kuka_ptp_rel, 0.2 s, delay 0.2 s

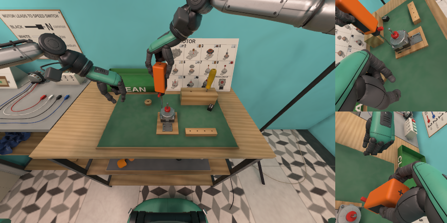R joints 118 29 -97 87 117 -58 -15, 525 28 246, -2 1 -100, 34 94 0, 35, tips 15 21 124, 23 71 125, 7 71 125, -10 43 56, -22 42 51. L joints 116 66 -106 104 122 -60 -45, 485 199 155, 0 0 -100, -26 97 0, 7, tips 15 -31 125, 16 -62 126, 7 -44 74, -10 -40 66, -22 -39 60. Torso joints 224. Base. Head 0 39. Camera 147 0 453, 68 0 -74, 0 -100 0

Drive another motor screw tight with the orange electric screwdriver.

R: PTP_REL {A1 -0.01, A2 -0.06, A3 0.01, A4 -0.04, A5 -0.05, A6 0.03, A7 0.02}
R: GRIP(20.4)
L: PTP_REL {A1 0.07, A2 0.08, A3 0.02, A4 0.13, A5 -0.04, A6 -0.01, A7 0.08}
L: GRIP(6.9)
